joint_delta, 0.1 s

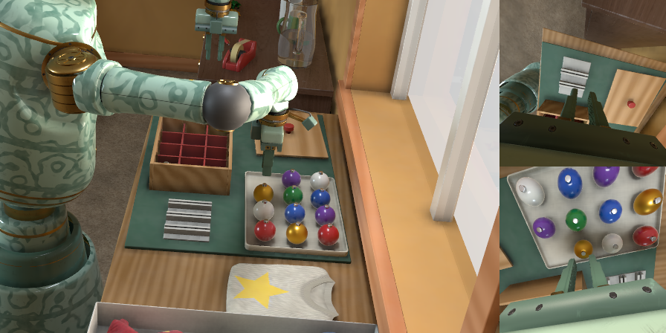R joints 111 41 -109 99 -112 90 46, 527 -210 869, 0 0 -100, -28 -96 0, 24. L joints 120 48 -105 104 -111 104 -85, 510 239 958, 0 0 -100, 96 -28 0, 20. Torso joints 239. Base. Camera -31 -1631 1768, 29 81 -51, 95 -29 9

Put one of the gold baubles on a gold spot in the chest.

R489502498501494489506500 B500500500
